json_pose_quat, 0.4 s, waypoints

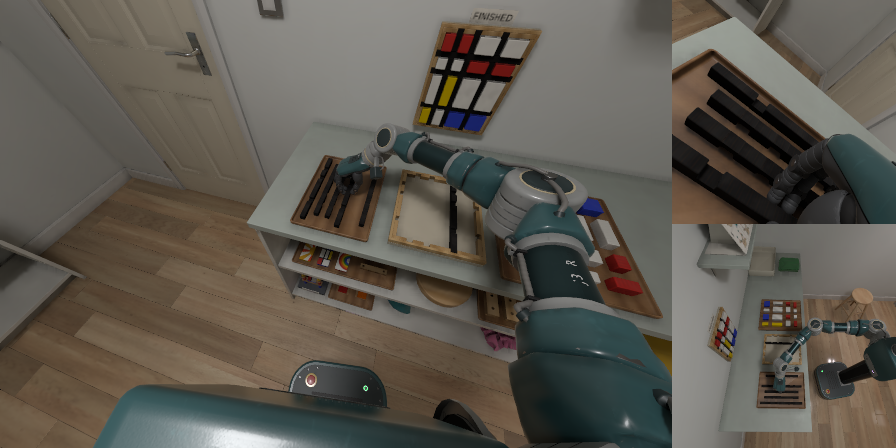R 640 30 25, 1 -1 -100, 17 98 -1, 12, tips 15 33 124, 24 59 125, 6 60 125, -10 41 64, -21 39 58. Base. Camera 126 6 555, 58 7 -81, 12 -99 0
{"arm": {"position": [0.640, 0.030, 0.025], "rotation": [0.004, 0.088, 0.996, -0.004], "gripper": 0.012, "thumb": [0.015, 0.033, 0.124], "index": [0.024, 0.059, 0.125], "middle": [0.006, 0.060, 0.125], "ring": [-0.010, 0.041, 0.064], "little": [-0.021, 0.039, 0.058]}, "base": [0.000, 0.000, 0.000]}

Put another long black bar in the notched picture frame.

{"arm": {"position": [0.639, 0.030, 0.029], "rotation": [0.003, 0.087, 0.996, -0.007], "gripper": 0.000, "thumb": [0.017, 0.047, 0.120], "index": [0.023, 0.052, 0.123], "middle": [0.006, 0.054, 0.123], "ring": [-0.010, 0.040, 0.060], "little": [-0.020, 0.040, 0.055]}}
